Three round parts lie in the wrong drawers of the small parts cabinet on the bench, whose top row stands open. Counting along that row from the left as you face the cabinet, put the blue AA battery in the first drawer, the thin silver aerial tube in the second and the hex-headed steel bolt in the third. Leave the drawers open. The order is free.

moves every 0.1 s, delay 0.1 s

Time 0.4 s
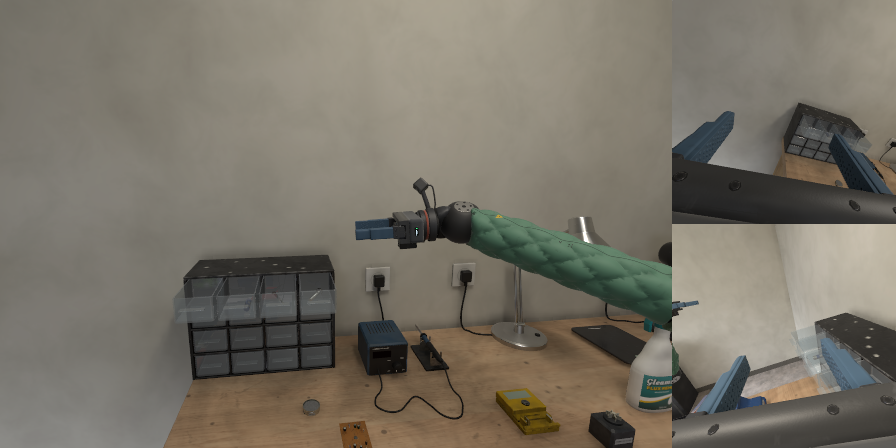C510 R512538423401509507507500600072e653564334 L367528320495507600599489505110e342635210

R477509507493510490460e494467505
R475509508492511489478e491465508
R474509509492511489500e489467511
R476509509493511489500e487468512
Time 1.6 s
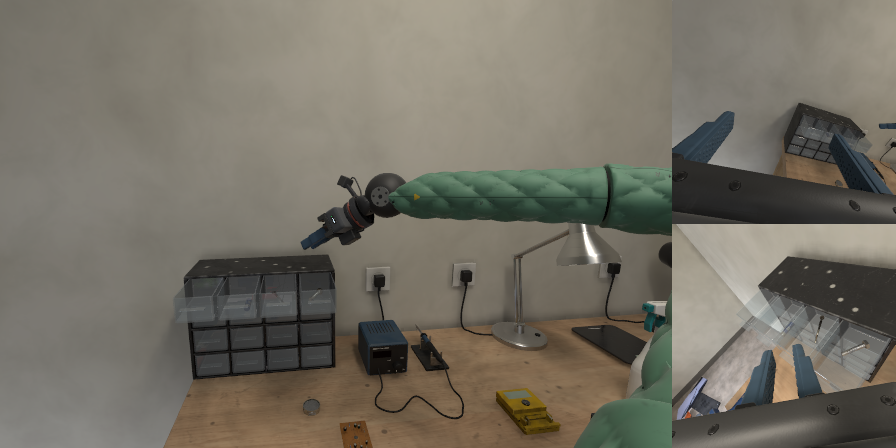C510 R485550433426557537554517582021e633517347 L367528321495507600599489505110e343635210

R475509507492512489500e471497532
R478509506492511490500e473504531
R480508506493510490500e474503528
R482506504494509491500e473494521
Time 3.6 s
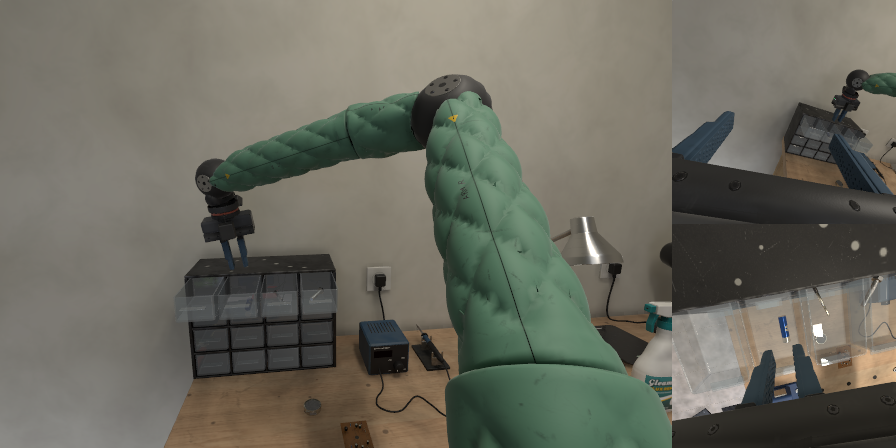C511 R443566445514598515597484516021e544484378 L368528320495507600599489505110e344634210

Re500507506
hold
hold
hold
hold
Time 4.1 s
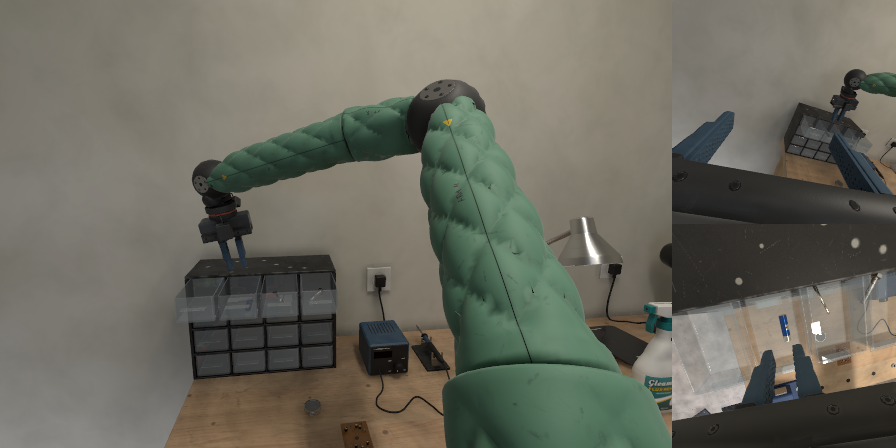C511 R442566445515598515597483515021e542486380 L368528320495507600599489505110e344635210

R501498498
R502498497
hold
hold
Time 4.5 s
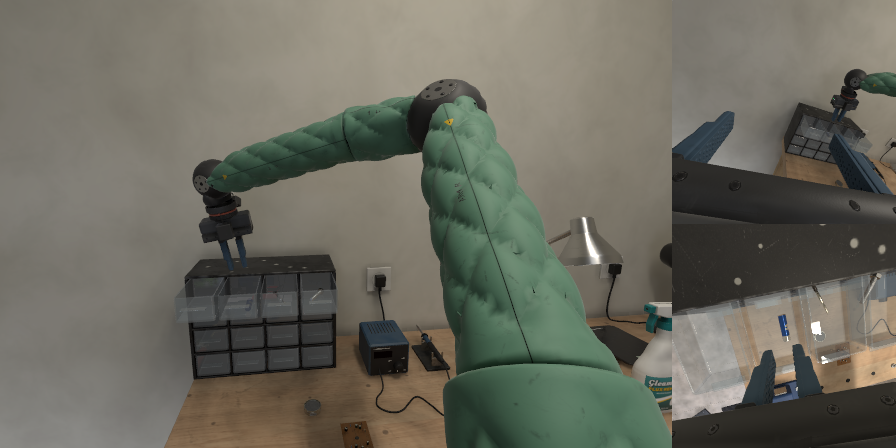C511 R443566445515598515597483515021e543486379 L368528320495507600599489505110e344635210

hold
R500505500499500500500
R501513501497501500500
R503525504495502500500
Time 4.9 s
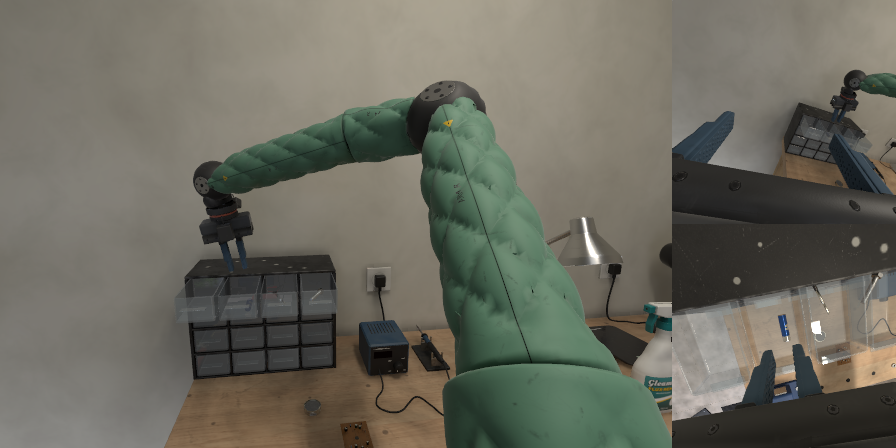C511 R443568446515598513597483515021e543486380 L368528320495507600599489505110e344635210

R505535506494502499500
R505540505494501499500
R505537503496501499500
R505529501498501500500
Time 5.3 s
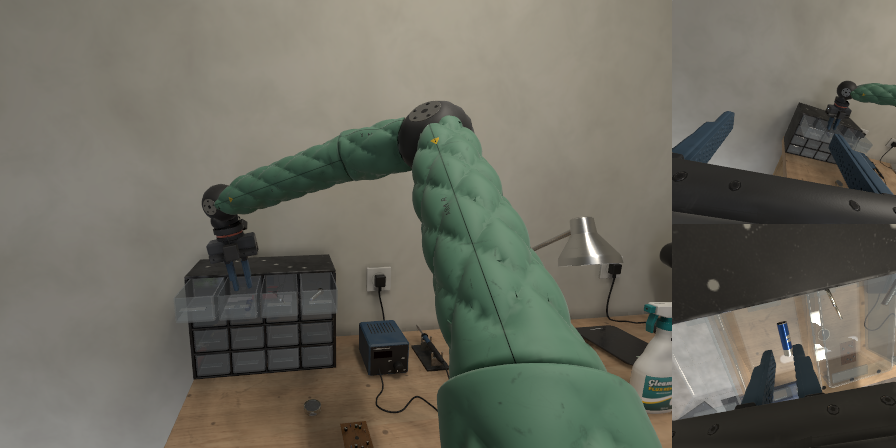C511 R445583448517599505597483514021e541492384 L368528320495507600599489505110e344635209

R504521499
R503514498
R502510498
R501505499
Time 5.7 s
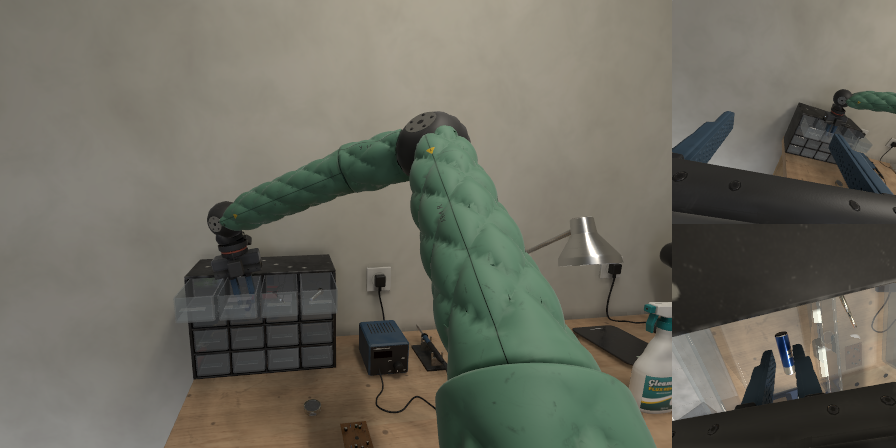C511 R446592448517599503598483514021e540496387 L368528320495507600599489505110e343635209

R500501499
hold
hold
hold
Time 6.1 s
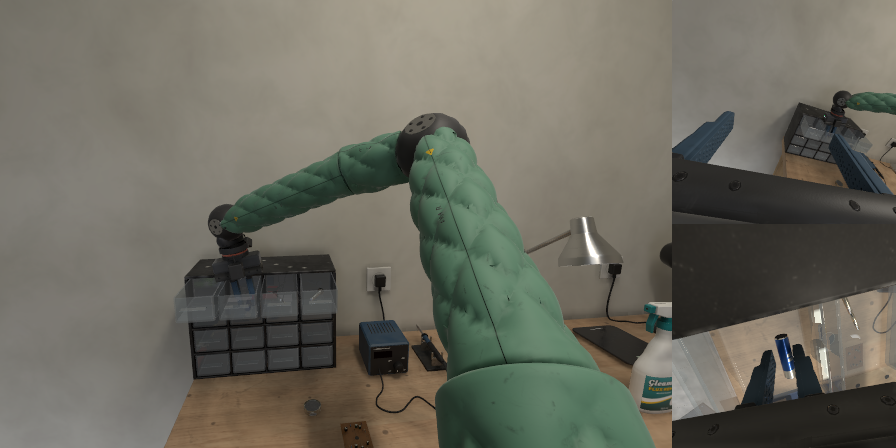C511 R446593449517599503598483514021e540497387 L368528320495507600599489505110e344635209

hold
R499499498
hold
R499499498
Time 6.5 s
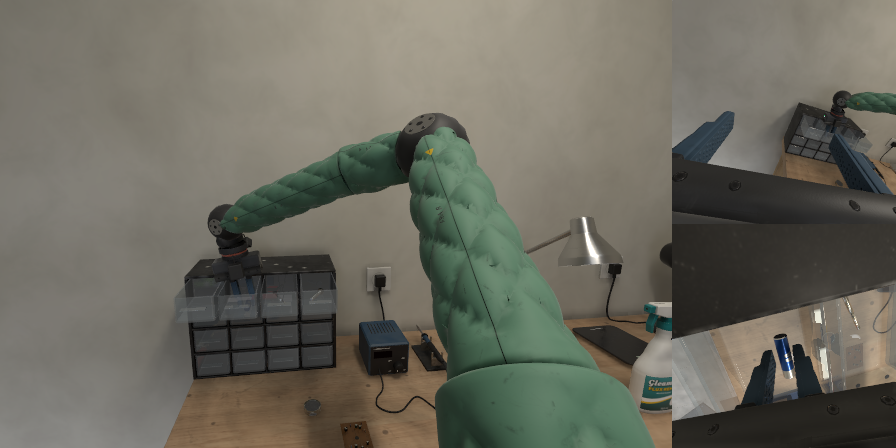C511 R446593449516599504598483514021e540497387 L368528320495507600599489505110e343635209

hold
R500499498
hold
R500499498500500500479
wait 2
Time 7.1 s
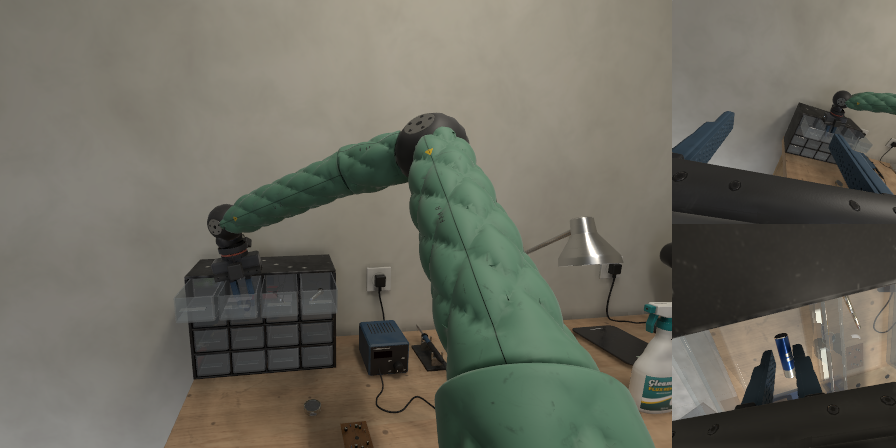C511 R446593448516599503598483514018e540497387 L368528320495507600599489505110e344635209

hold
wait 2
R500493498e505507504
R500485498500499501500e507505502
R500472499e509499498
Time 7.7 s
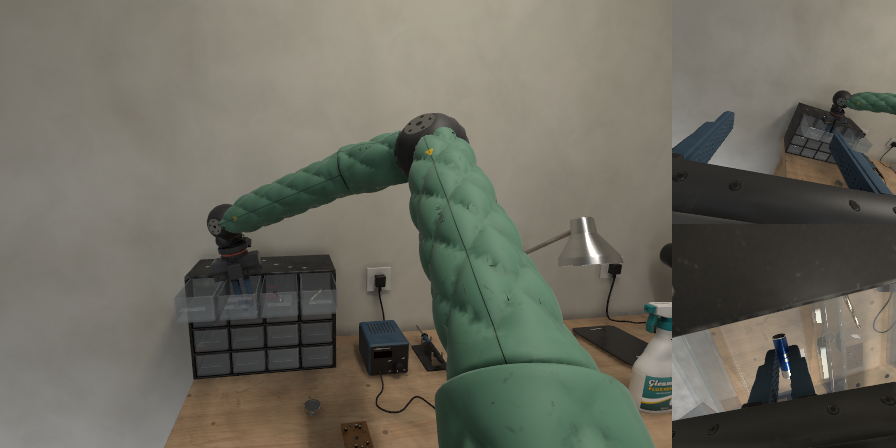C511 R446592448517599503598483514013e540497387 L368528320495507600599489505110e344635209

R499461498499498502500
R489455497499497503500
R478458496499496504500
R463472495499495504500
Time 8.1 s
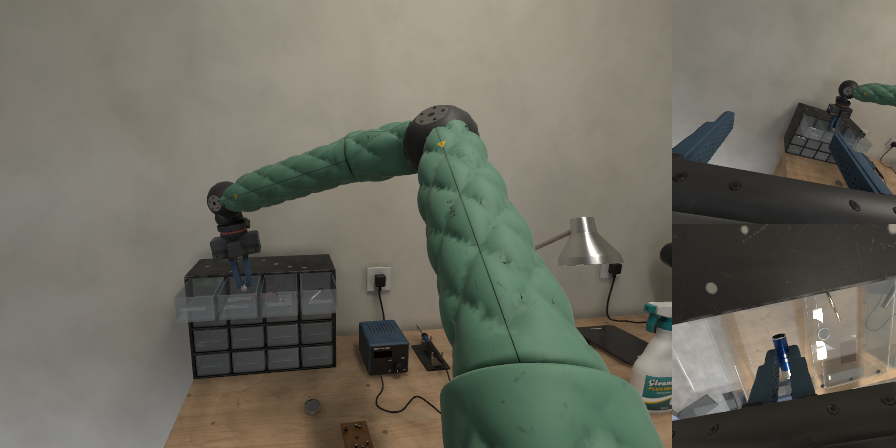C511 R444577448513599503598487517013e542493385 L368528320495507600599489505110e343635209

R452491495499495505500e471509507
R449507495499495505500e473524516
R455518495499495506500e478528518
R472532496499496505500e488526515
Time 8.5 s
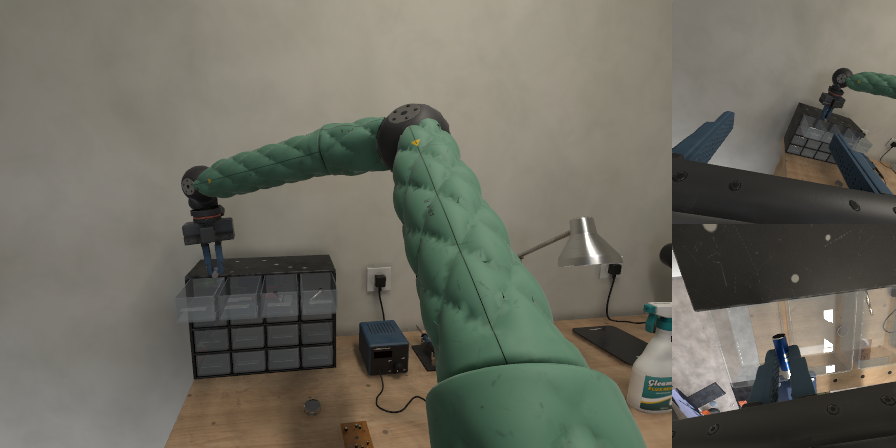C510 R426571447507600502597493524013e531495387 L368528321495507600599489505110e344635210

R487540496500497504500e497524514
R497537497500497504500e504521512
R500528498e504517510 L501499497
R501518498
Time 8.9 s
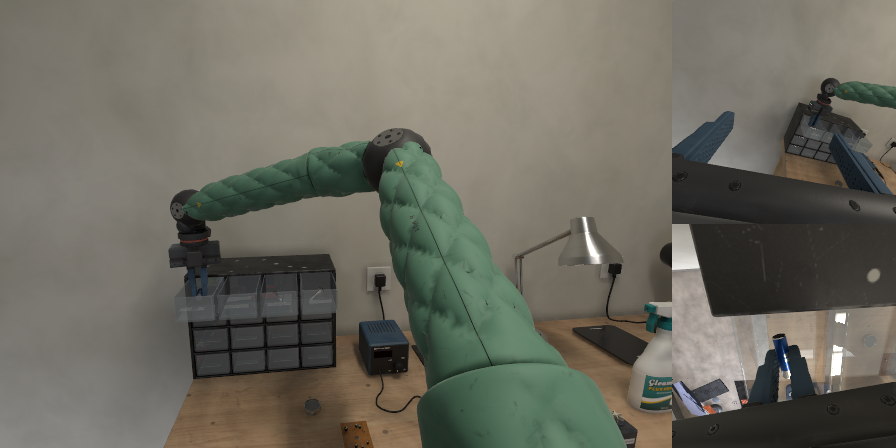C511 R418586446501600501595499530013e527503391 L368528320495507600599489505110e344634209

R500512498
R500505498 L499500498
hold
R500499499
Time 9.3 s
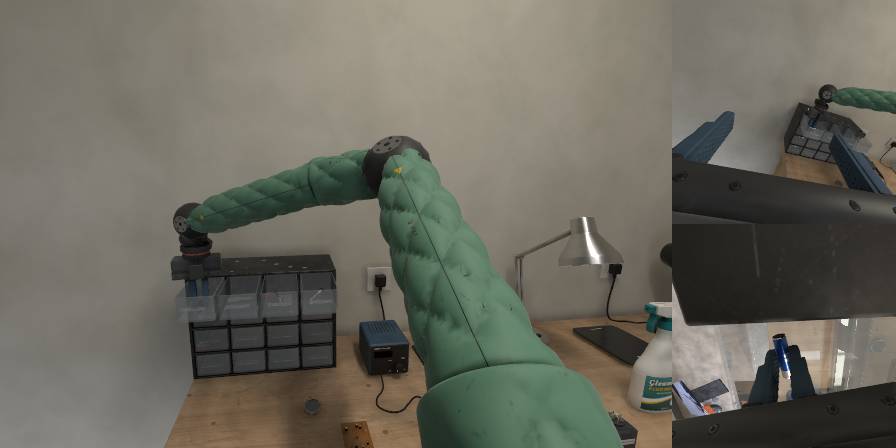C511 R418592446500600501595500530013e527505392 L368528320495507600599489505110e344635210

hold
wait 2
R500499498500500500514
hold
hold
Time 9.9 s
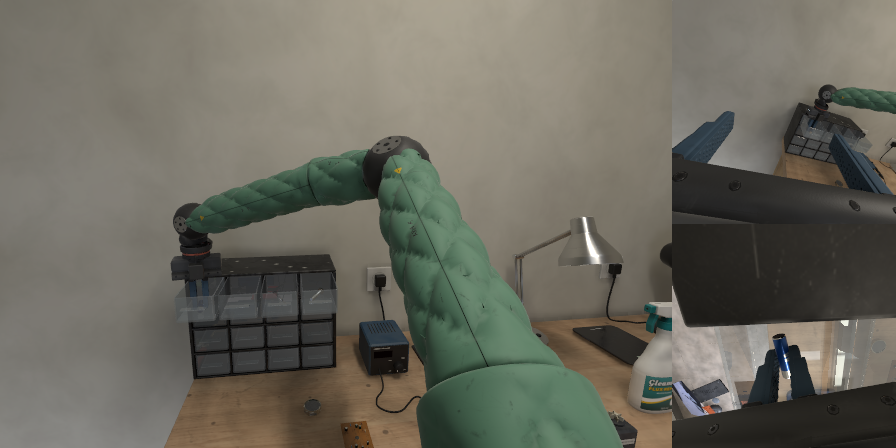C511 R418592446500600501595500530019e527505392 L368528320495507600599489505110e344635210

hold
hold
hold
hold
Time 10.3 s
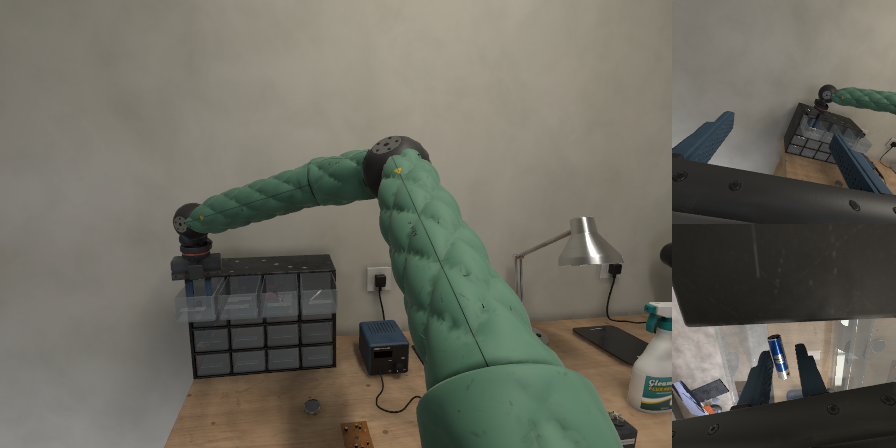C511 R418592446500600501595500530027e527505392 L368528320495507600599489505110e344634210

R500493499501499501500
R500485499502499501500
R501472499503499501500
R502462498504498501496
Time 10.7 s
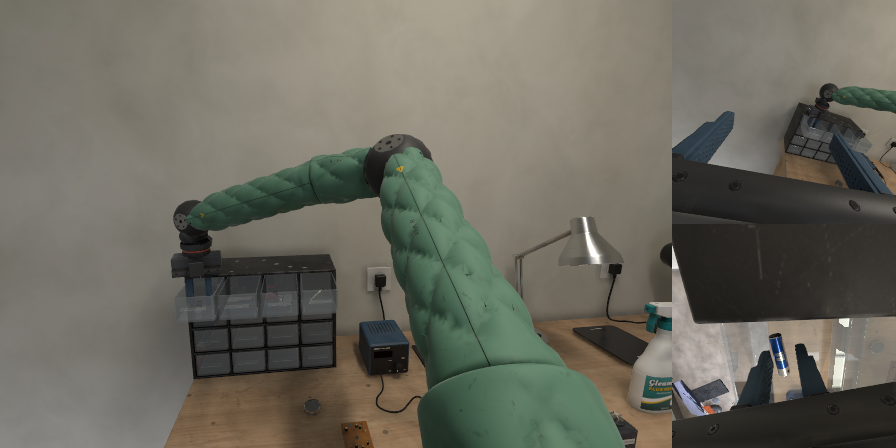C511 R418590446499600502595500531027e528504392 L368528320495507600599489505110e344634209

R508456500507497502500e520490494 L500500498
R518458502508496503500
R533473505509496503500
R545489507509496503500
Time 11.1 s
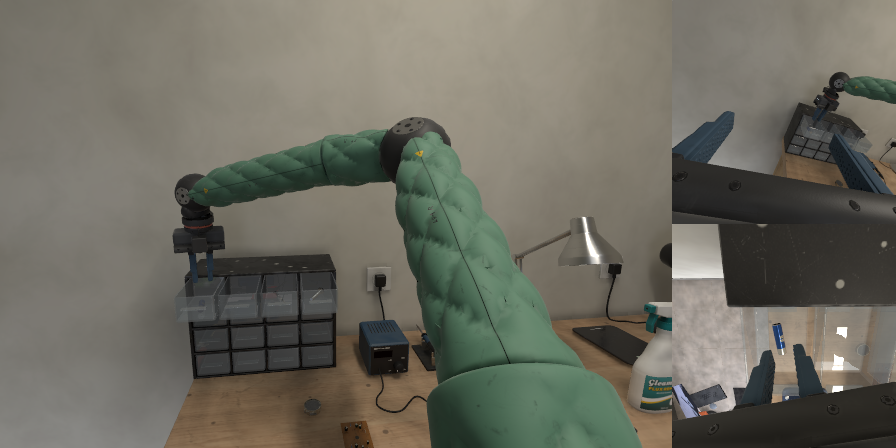C511 R421573447496599511594500535023e536497388 L368528320495507600599489505110e344634210

R551499507508496503500
R551500507508497503500e562520501
R551501507508497502500
R550501507508496502500
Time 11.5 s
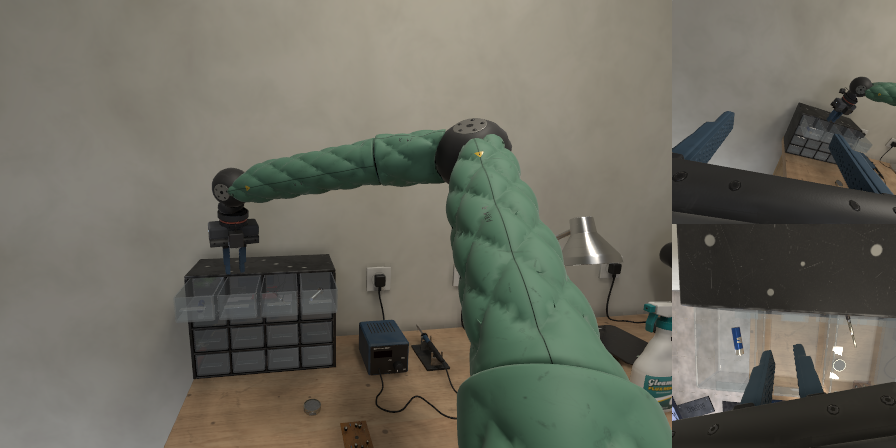C511 R442571451490597523592500540023e560500386 L368528320495507600599489505110e343635210

R547500506508496502500
R541500505507497502500
R529500503505498501500
R518500501503499501500
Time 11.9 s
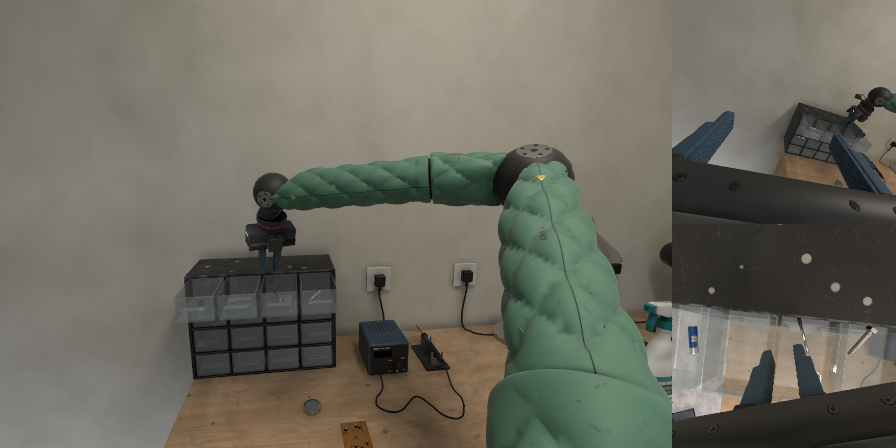C511 R461571454485593533589498545023e583511384 L368528320496507600599489505110e343635210

R507499500 L499500498
hold
R500499498
hold
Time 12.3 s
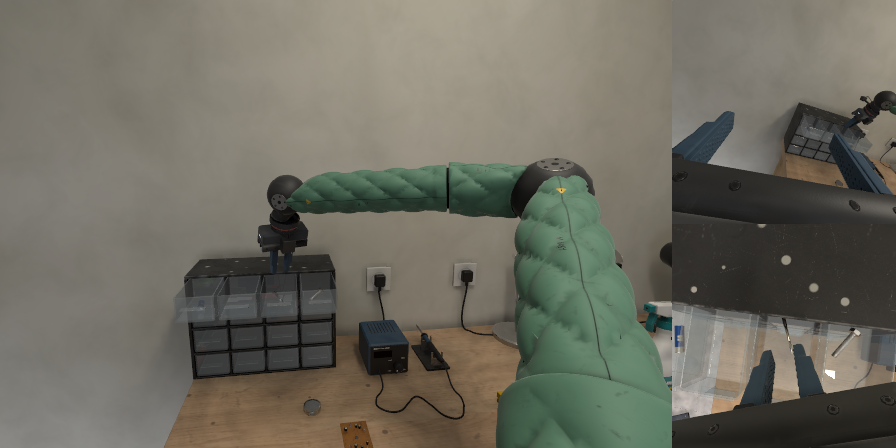C511 R466571454484592536589498546023e588515383 L367528320496507600599489505110e343635209

hold
R500503500
R498509503499499500500e500512506
R497519506498498499500e497514508
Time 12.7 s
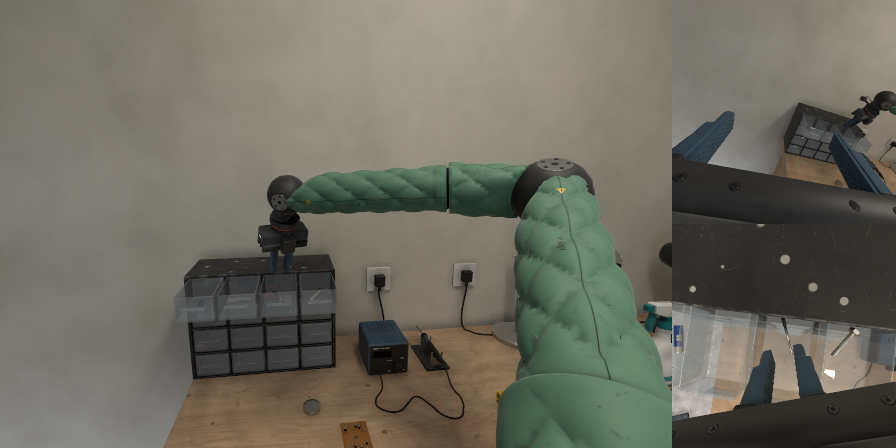C511 R466572455484592536589498546023e588515384 L368528320495507600599489505110e343635210

R496527510497498499500 L500500499
R495532512497498500500
R495529511497498500500
R497523507
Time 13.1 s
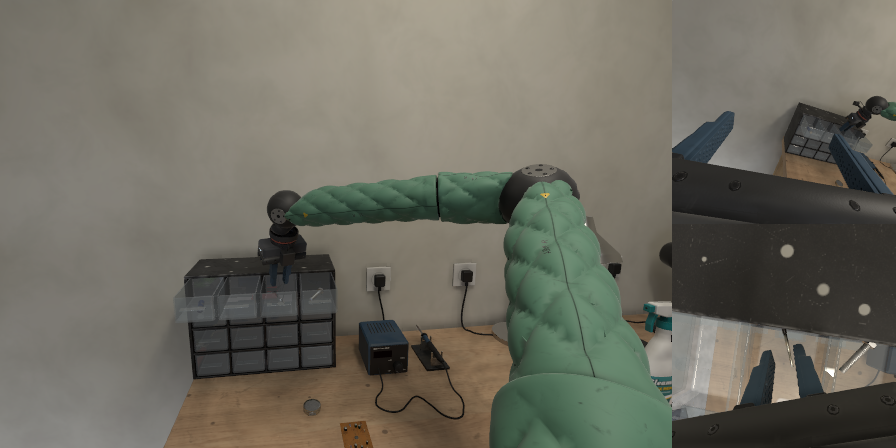C511 R464583459484594531588499548023e585518387 L368528320495507600599489505110e343635210

R497515504499499500500
R498510502
R499507501
R500503500
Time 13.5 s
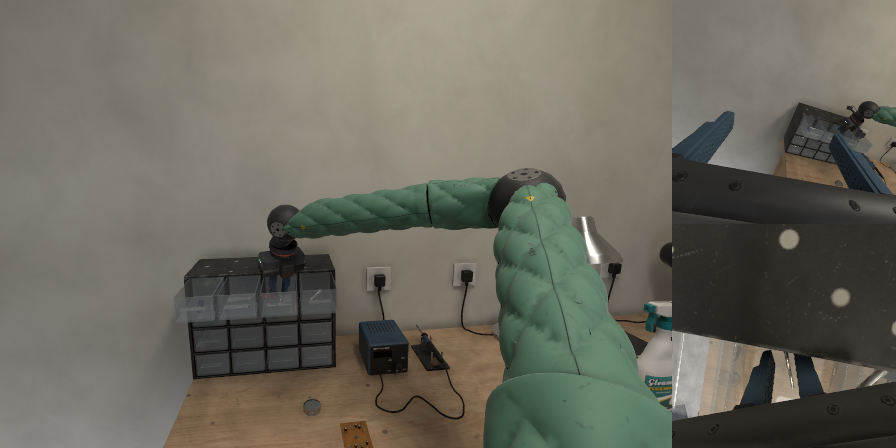C511 R463591462484594528587500550023e581519389 L368528320495507600599489505110e343635209

R500501499
hold
hold
R500499498500500500477
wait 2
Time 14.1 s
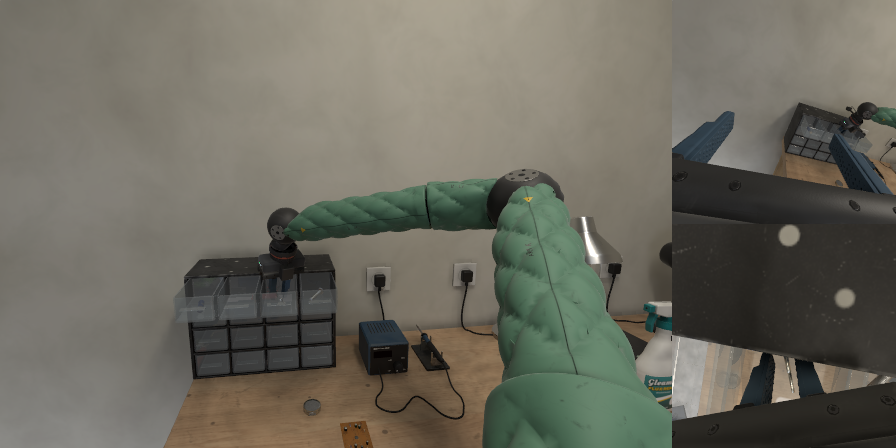C511 R463593462484594529587500550023e581519389 L368528320495507600599489505110e343635209

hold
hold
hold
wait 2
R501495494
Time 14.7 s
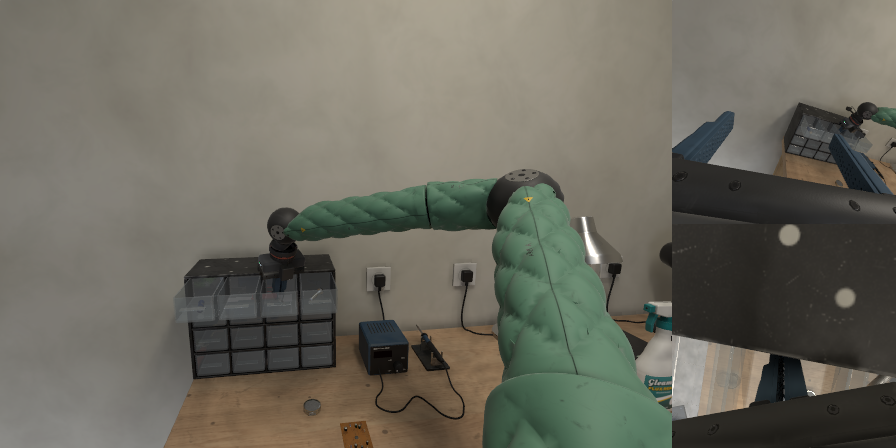C511 R463593462484594529587500550003e581519389 L368528320495507600599489505110e343635209

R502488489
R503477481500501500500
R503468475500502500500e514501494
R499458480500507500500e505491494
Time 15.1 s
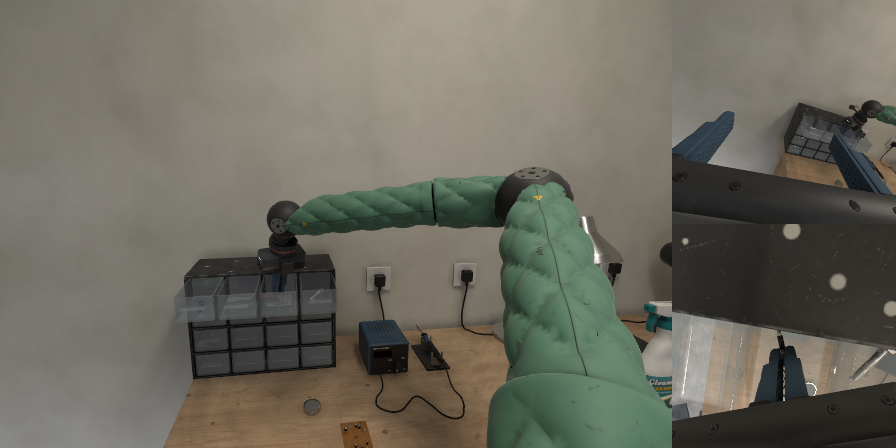C511 R464586457484594529587500549004e584518387 L368528320495507600599489505110e343635209

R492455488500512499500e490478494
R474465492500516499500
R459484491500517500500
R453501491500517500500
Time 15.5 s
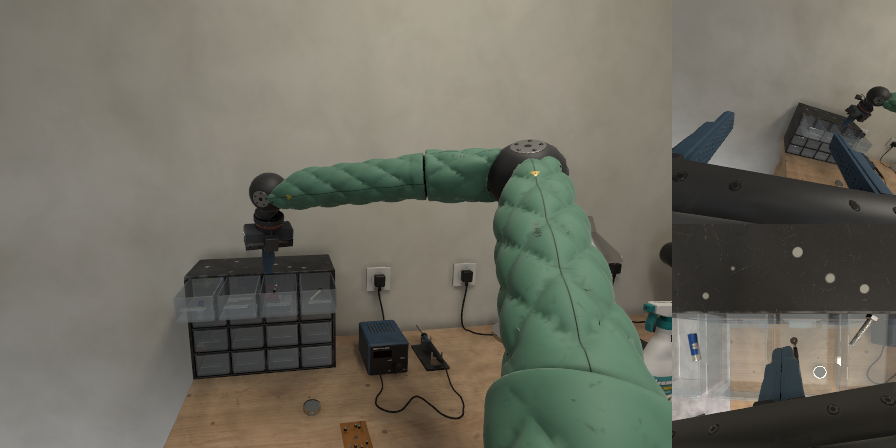C511 R456571452490594531595500532000e578507385 L367528320495507600599489505110e343635210

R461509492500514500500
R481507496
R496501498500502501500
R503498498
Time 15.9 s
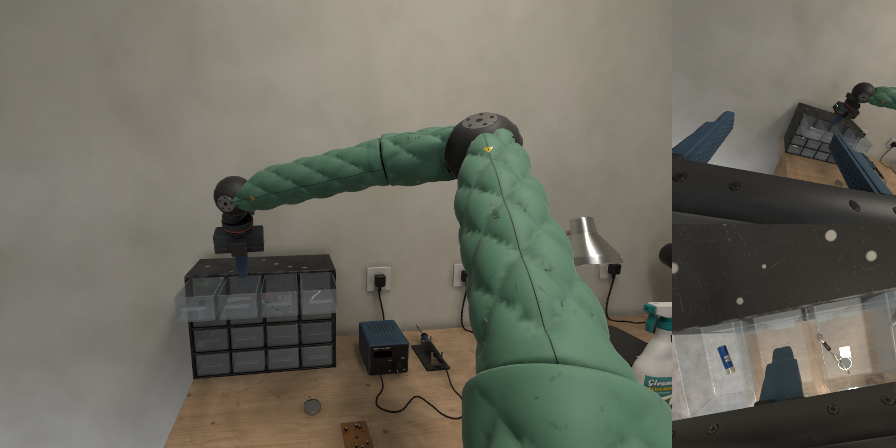C511 R444573451495595532599499516000e560497384 L368528320495507600599489505110e344635210

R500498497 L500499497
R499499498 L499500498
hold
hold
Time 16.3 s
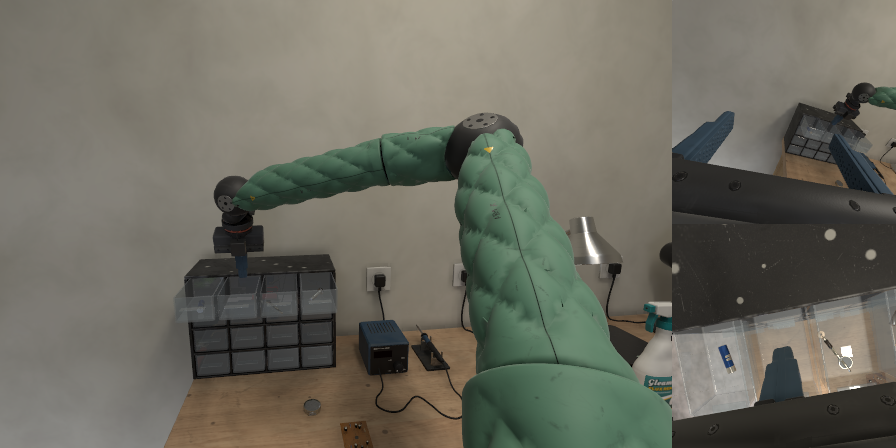C511 R444573450495595532599500516000e560497385 L368528320495507600599489505110e343634210

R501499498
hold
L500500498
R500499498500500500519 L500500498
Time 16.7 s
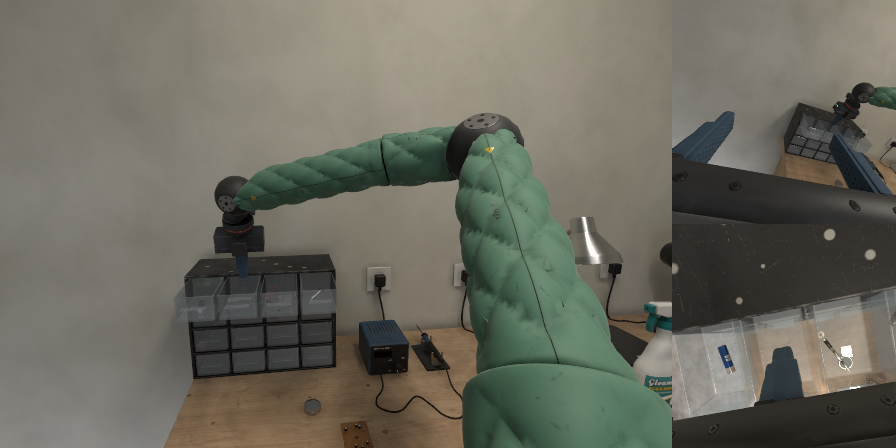C511 R444573450495595532599500516000e560497384 L368528320496507600599489505110e343634210

R502499497500499500500
R506498496500497500500
R514498494500492500500
R522497491500488500500
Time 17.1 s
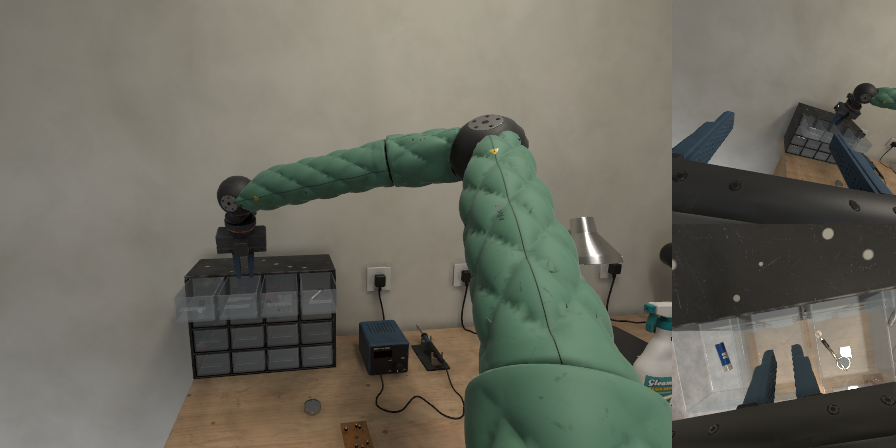C511 R446573450494595532598500519019e562498384 L368528321495507600599489505110e343635210

R529496488500485500500 L501499498
R532496487500483500500
R532497487500482499500
R528498487499484499500e543540501
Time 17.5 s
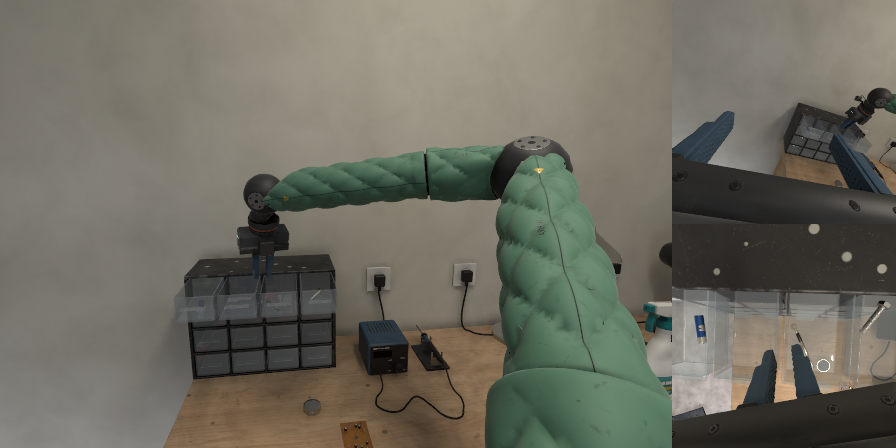C511 R458572445486595530591500542019e579506384 L368528320495507600599489505110e343634210

R522498489499487499500
R514498493500492500500 L499500498
R507498495500496500500
R503499497
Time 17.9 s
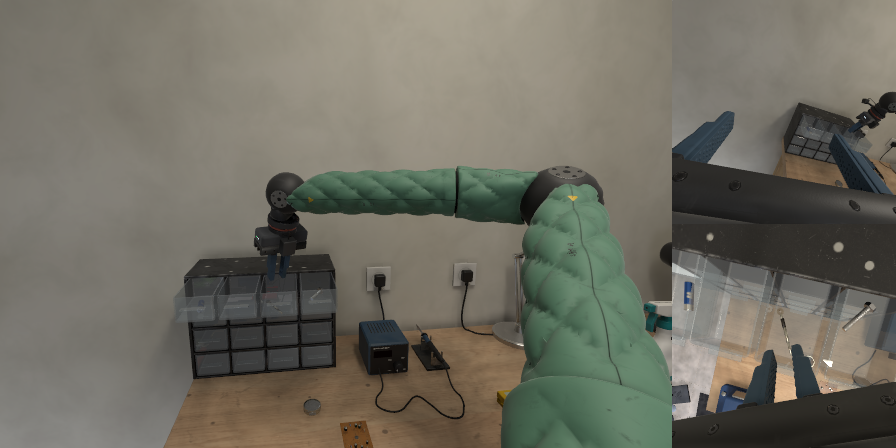C511 R466571442482595526583500556019e592518383 L368528320496507600599489505110e343634210

hold
hold
hold
hold
R499503500 L500500498
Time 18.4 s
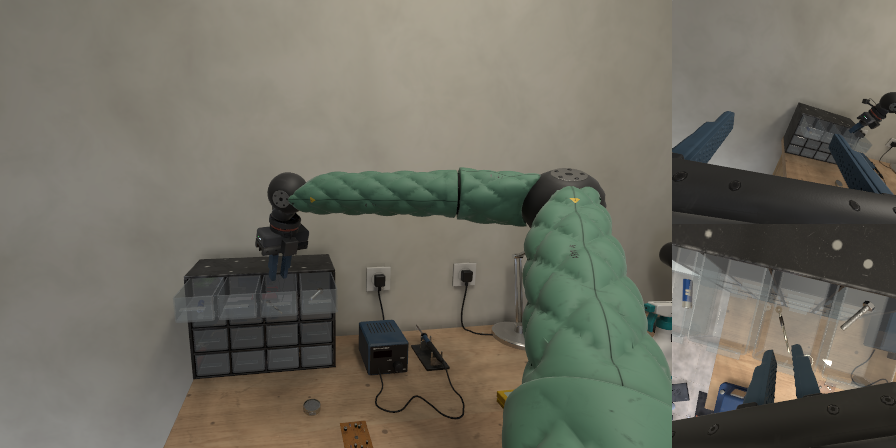C511 R467571442482595526583500556019e593519383 L368528321496507600599489505110e343634210

R498509501500499500500
R496518504
R495527507500499500500
R494532508500498499500
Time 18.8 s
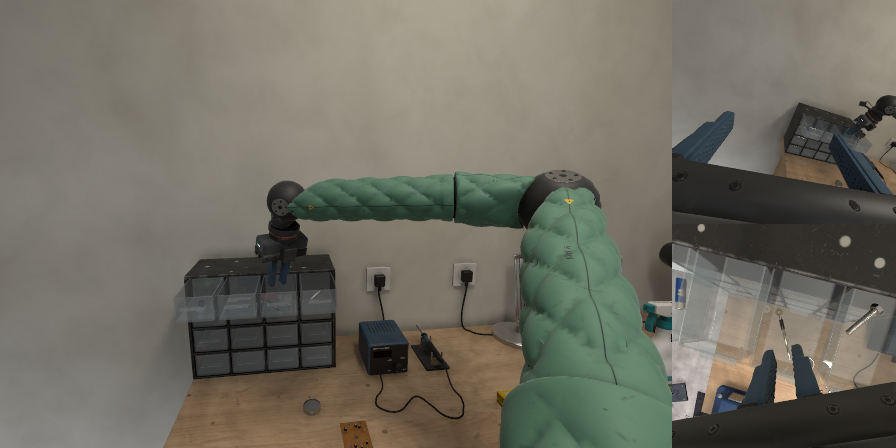C511 R466577444482595526582500557019e592519384 L368528321495507600599489505110e343635210

R494531507
R495524505
R497515503
R498510501500499501500
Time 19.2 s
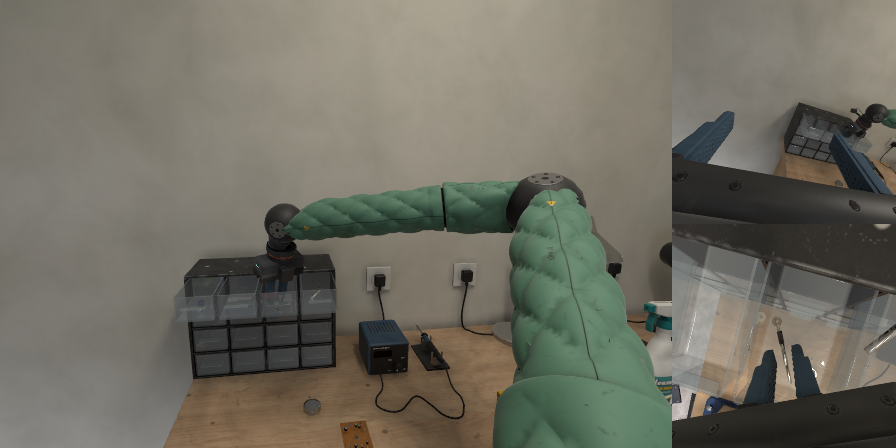C511 R464590447482595525581500559019e588521386 L368528320495507600599489505110e343634210

R499507501
R499503500
hold
hold
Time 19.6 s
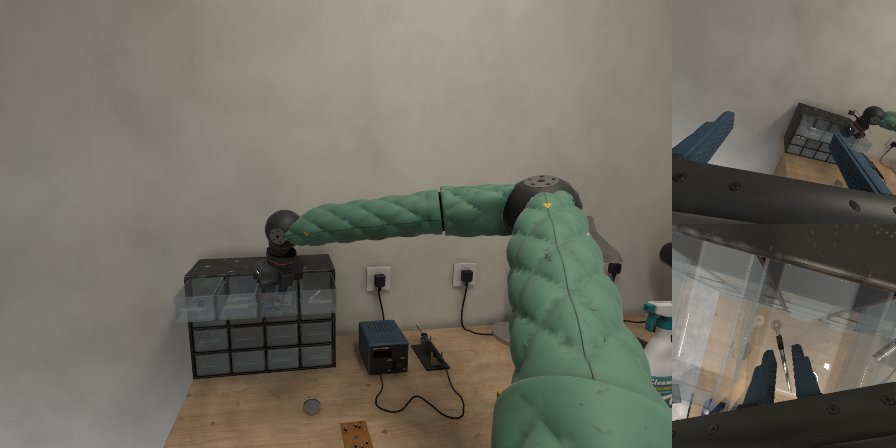C511 R463592448481595525581500559019e588522387 L368528320495507600599489505110e343634210

hold
R500499499501500500481
hold
hold
hold
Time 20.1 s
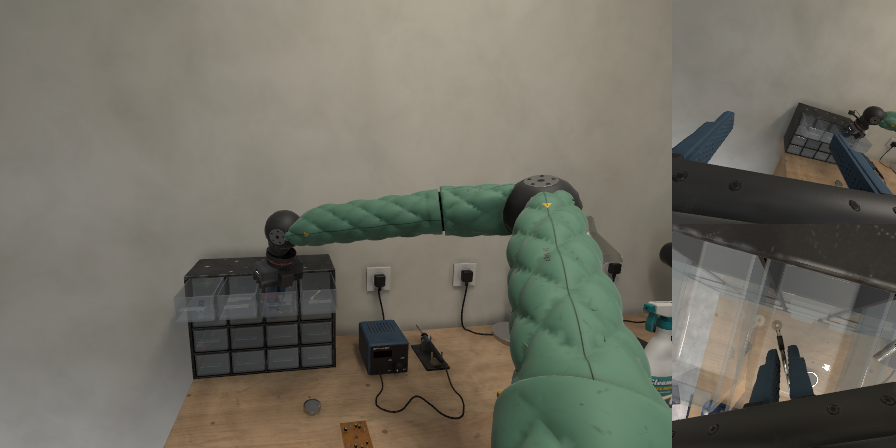C511 R463592448481595526581500559004e588522387 L368528320495507600599489505110e343635210

hold
hold
R501493499500501500500
R502485499500503500500
R504472500500505500500e505500498
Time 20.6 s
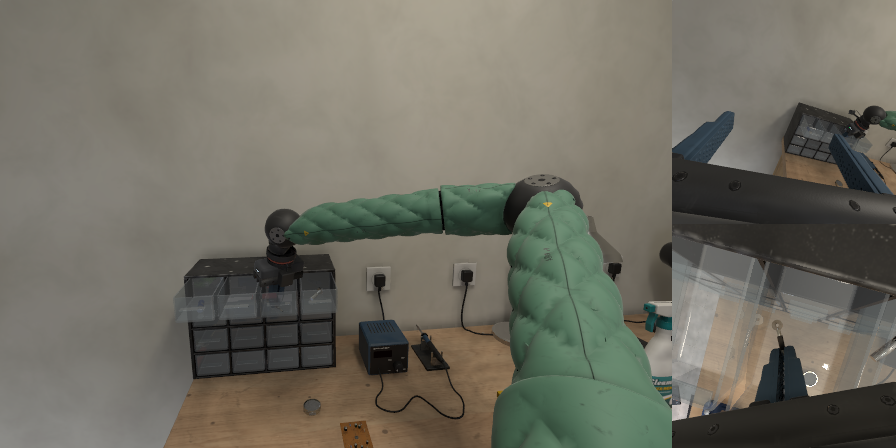C511 R463591448482595526581500558004e588521387 L368528320495507600599489505110e343634210

R504462501500507500500e503494496
R498457501500510500500e494483495
R488457501500512499500e484474495
R471470500500515499500
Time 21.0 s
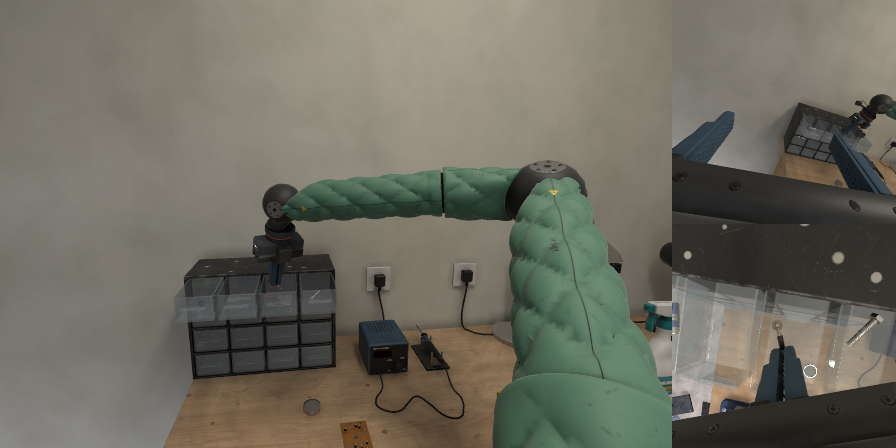C511 R463575449485595527588500548004e587516385 L368528320495507600599489505110e343635210

R457489498500516500500
R454507497501517500500
R460518498501517500500
R477531498500514501500
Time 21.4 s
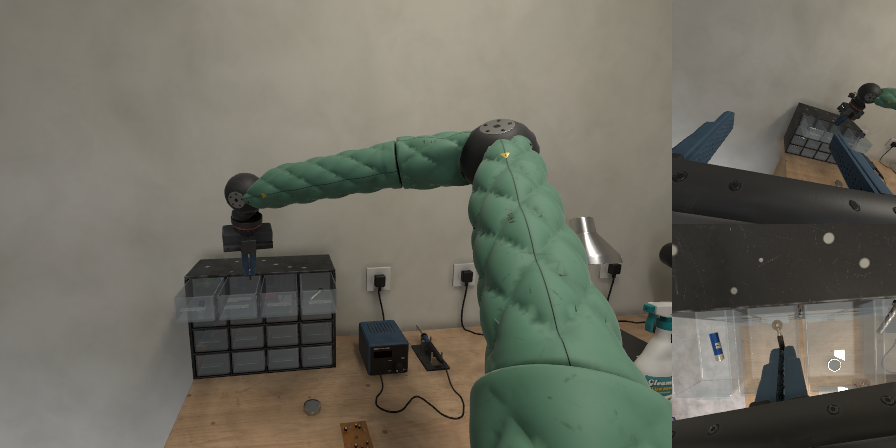C511 R446573449493595530597499525003e566500384 L368528321495507600599489505110e344635210

R492540499500511501500e484511510
R500537499500508501500
R501527499500505501500 L501499498
R500517498
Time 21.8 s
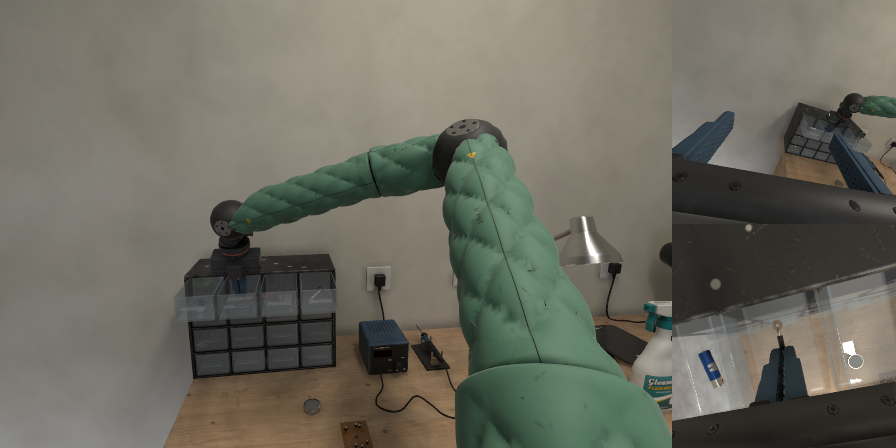C511 R442588449497595531599500510003e555499387 L368528320495507600599489505110e343634210

R500511498501501500500
R500504498
L500500498
hold
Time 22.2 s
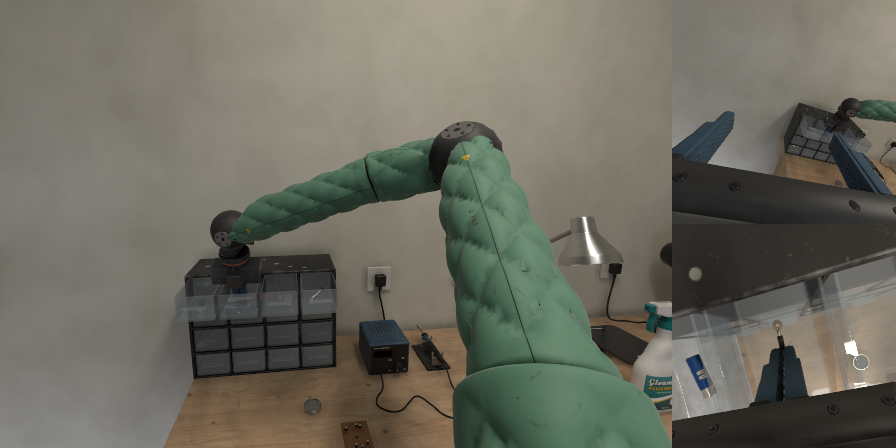C511 R442592449497595531600500508003e554500388 L368528320495507600599489505110e343634210

hold
R500499498500500500516
hold
hold
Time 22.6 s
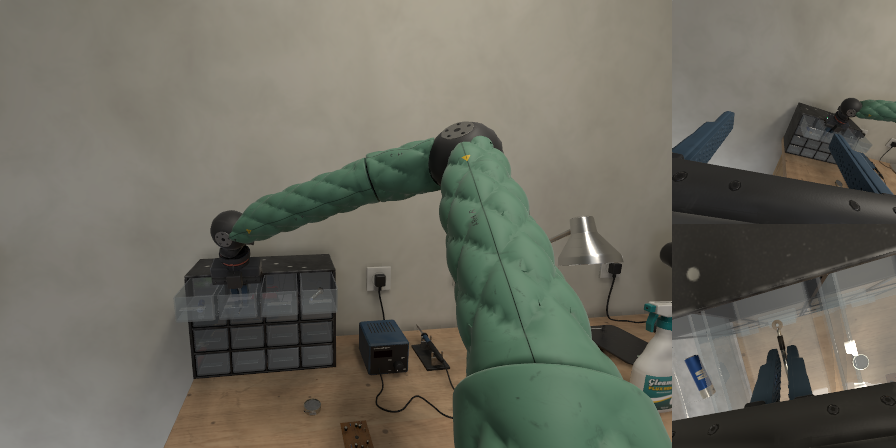C511 R442592449497595531600500508019e554500388 L368528320495507600599489505110e343634210

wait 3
R500494497500501500500
R500487495500502500500
R501475491500504500500
R502465487500506501506
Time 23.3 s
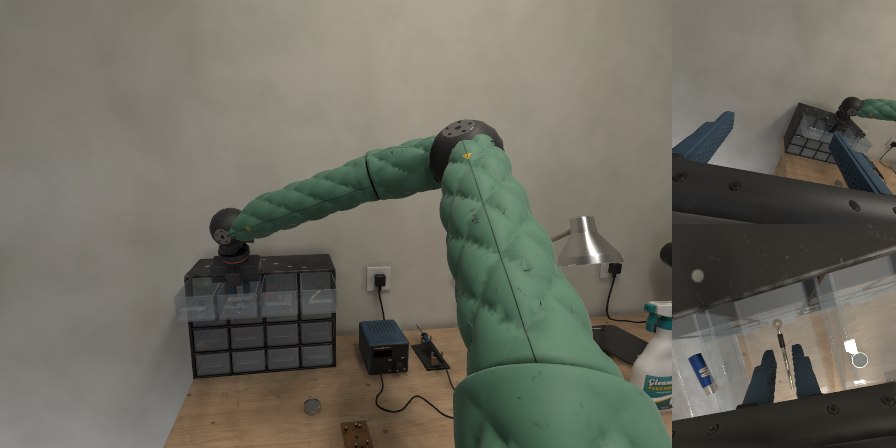C511 R442590448498595531600500507019e554499387 L368528320495507600599489505110e343634210

R506458486501508501500e514491492
R513457488501510501500
R528469498500512501500
R541485509500513501500 L500500499
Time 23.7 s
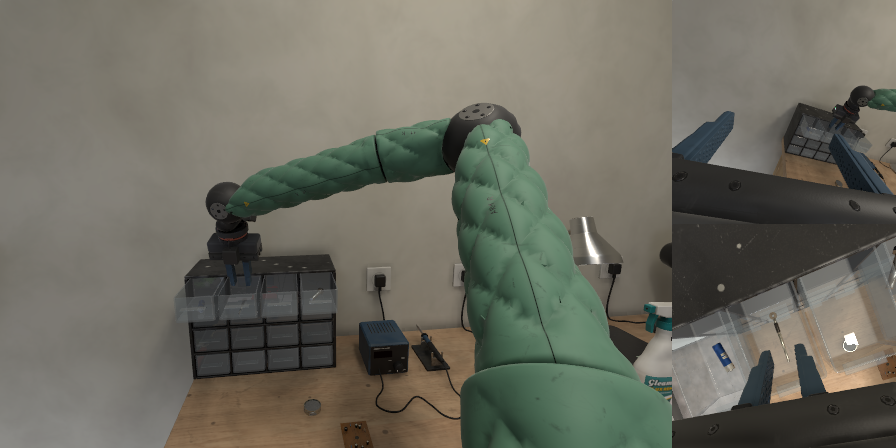C511 R445574444500595532600501496025e559493382 L368528320495507600599489505110e343635210

R548496515500514501500
R548499516501514501500
R549500515501513501500
R547499514501512501500e538522498
